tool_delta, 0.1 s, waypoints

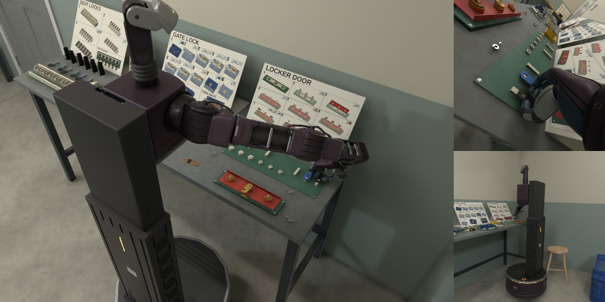R 345 992 910, 0 100 0, -80 0 60, 7, tips 15 24 91, 15 51 92, 5 37 57, -8 34 52, -18 33 47. Base. Camera 1803, 0 68 73, 100 0 0

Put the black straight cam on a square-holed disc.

R500500500501501501493t500507497i501494497m500500498r500500498l501500500 B500500501
